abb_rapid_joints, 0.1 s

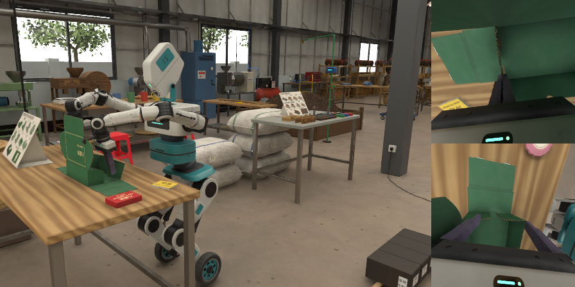R joints 116 17 -118 63 -51 93 -46, 516 -139 105, -20 2 -98, -97 10 20, 128. L joints 109 14 -117 62 -54 90 -142, 516 116 51, -23 0 -97, -3 -100 1, 2. Torso joints 228. Base. Camera 1410 1633 556, -72 -67 -21, -68 73 0
T_ROB_R: MoveAbsJ [115.6,17.3,-118.3,63.2,-50.9,93.1,-46.1], vmax, fine, tool0;
T_ROB_R: g_MoveTo 127.8;
T_ROB_L: MoveAbsJ [109.0,13.7,-117.3,61.7,-54.0,90.2,-141.6], vmax, fine, tool0;
T_ROB_L: g_MoveTo 1.8;
Set_torso [227.8];
Set_base [0.0,0.0,0.0];

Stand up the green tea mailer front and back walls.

T_ROB_R: MoveAbsJ [114.0,16.0,-118.4,60.5,-50.0,94.8,-47.6], vmax, fine, tool0;
T_ROB_R: g_MoveTo 128.0;
T_ROB_L: MoveAbsJ [106.3,12.9,-118.5,60.4,-57.0,85.5,-142.0], vmax, fine, tool0;
T_ROB_L: g_MoveTo 0.0;
Set_torso [226.1];
Set_base [0.0,-0.1,0.0];
